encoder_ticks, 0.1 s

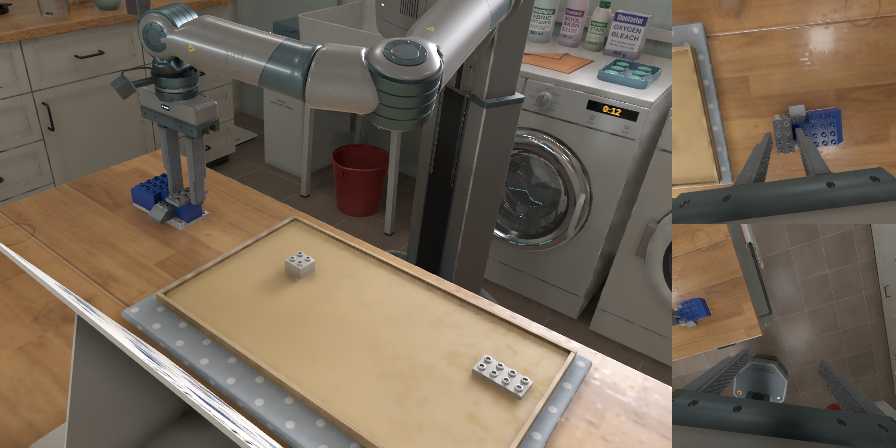R joints 99 29 -85 88 -82 99 -120, 654 -151 1114, 0 0 -100, 0 -100 0, 128. L joints 71 36 -70 87 74 -97 74, 676 246 917, 1 0 -100, 46 -89 0, 43. Torso joints 736. Base. Camera 847 1099 1390, -40 -75 -53, -89 45 4
3177,2384,1078,3053,1111,3175,681,128,2858,2460,1252,3036,2886,941,2893,43,736,0,0,2048

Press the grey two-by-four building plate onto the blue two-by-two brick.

3177,2384,1077,3054,1111,3175,681,128,2858,2460,1252,3037,2887,940,2894,43,736,0,0,2048
